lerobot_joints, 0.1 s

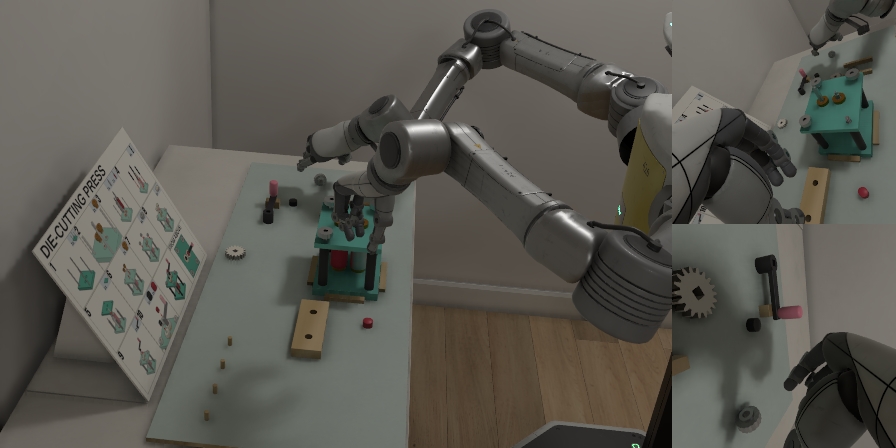R joints 81 64 -96 113 31 -74 50, 715 -318 66, 21 -65 -73, 94 34 -4, 54, tips 10 1 135, 16 95 136, 7 47 80, -11 43 71. L joints 87 83 -67 120 103 -57 10, 594 236 233, 0 0 -100, -65 76 0, 31, tips 15 -27 134, 26 -74 135, 7 -74 135, -11 -43 71. Torso joints 588. Base. Camera 562 1414 958, 6 -86 -51, -99 -10 5
{"right_j1.pos": 80.9, "right_j2.pos": 64.1, "right_j3.pos": -96.0, "right_j4.pos": 112.5, "right_j5.pos": 30.5, "right_j6.pos": -73.5, "right_j7.pos": 50.0, "right_grip.pos": 52, "right_thumb_x.pos": 10.5, "right_thumb_y.pos": 1.4, "right_thumb_z.pos": 134.7, "right_index_x.pos": 16.2, "right_index_y.pos": 95.4, "right_index_z.pos": 135.6, "right_middle_x.pos": 6.8, "right_middle_y.pos": 47.0, "right_middle_z.pos": 79.9, "right_ring_x.pos": -10.6, "right_ring_y.pos": 43.3, "right_ring_z.pos": 71.0, "left_j1.pos": 87.4, "left_j2.pos": 83.1, "left_j3.pos": -67.0, "left_j4.pos": 120.3, "left_j5.pos": 103.4, "left_j6.pos": -57.2, "left_j7.pos": 9.7, "left_grip.pos": 30, "left_thumb_x.pos": 14.7, "left_thumb_y.pos": -27.1, "left_thumb_z.pos": 134.1, "left_index_x.pos": 25.9, "left_index_y.pos": -73.6, "left_index_z.pos": 135.2, "left_middle_x.pos": 7.0, "left_middle_y.pos": -74.3, "left_middle_z.pos": 135.5, "left_ring_x.pos": -10.7, "left_ring_y.pos": -43.3, "left_ring_z.pos": 71.2, "t1.pos": 587.8, "forward.pos": 0.0, "left.pos": 0.0, "turn_left.pos": 0.0}

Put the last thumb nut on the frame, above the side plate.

{"right_j1.pos": 81.4, "right_j2.pos": 67.3, "right_j3.pos": -93.8, "right_j4.pos": 111.7, "right_j5.pos": 38.1, "right_j6.pos": -65.7, "right_j7.pos": 49.7, "right_grip.pos": 58, "right_thumb_x.pos": 8.6, "right_thumb_y.pos": -10.2, "right_thumb_z.pos": 132.7, "right_index_x.pos": 16.2, "right_index_y.pos": 84.4, "right_index_z.pos": 135.6, "right_middle_x.pos": 6.9, "right_middle_y.pos": 47.0, "right_middle_z.pos": 79.8, "right_ring_x.pos": -10.6, "right_ring_y.pos": 43.2, "right_ring_z.pos": 70.5, "left_j1.pos": 87.6, "left_j2.pos": 83.1, "left_j3.pos": -66.9, "left_j4.pos": 120.1, "left_j5.pos": 103.7, "left_j6.pos": -57.4, "left_j7.pos": 9.6, "left_grip.pos": 30, "left_thumb_x.pos": 14.2, "left_thumb_y.pos": -27.0, "left_thumb_z.pos": 134.1, "left_index_x.pos": 25.9, "left_index_y.pos": -73.6, "left_index_z.pos": 135.2, "left_middle_x.pos": 7.0, "left_middle_y.pos": -74.6, "left_middle_z.pos": 135.5, "left_ring_x.pos": -10.7, "left_ring_y.pos": -43.3, "left_ring_z.pos": 71.3, "t1.pos": 585.5, "forward.pos": 0.0, "left.pos": 0.0, "turn_left.pos": 0.0}
